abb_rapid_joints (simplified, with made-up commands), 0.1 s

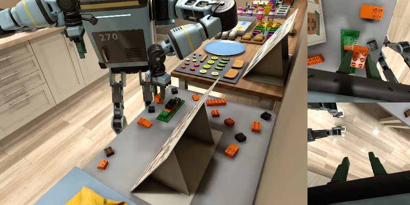R joints 120 36 -75 133 -73 100 -1, 320 -122 321, 0 0 -100, 99 17 0, 48. L joints 118 47 -117 127 78 -69 44, 371 200 107, -1 -1 -100, -60 -80 2, 31. Torso joints 433. Base. Camera 1180 239 652, -81 -7 -58, -3 100 -8
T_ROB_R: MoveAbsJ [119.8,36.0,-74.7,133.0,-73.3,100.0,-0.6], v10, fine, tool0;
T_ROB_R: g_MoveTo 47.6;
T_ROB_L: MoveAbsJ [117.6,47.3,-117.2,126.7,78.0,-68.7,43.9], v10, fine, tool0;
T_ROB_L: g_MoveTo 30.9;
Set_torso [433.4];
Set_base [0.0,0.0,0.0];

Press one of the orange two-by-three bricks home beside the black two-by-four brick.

T_ROB_R: MoveAbsJ [119.8,36.0,-74.7,133.0,-73.2,100.1,-0.6], v10, fine, tool0;
T_ROB_L: MoveAbsJ [114.9,49.7,-118.3,122.6,75.6,-66.6,45.1], v300, fine, tool0;
T_ROB_L: g_MoveTo 0.3;
Set_base [0.1,-0.1,0.0];
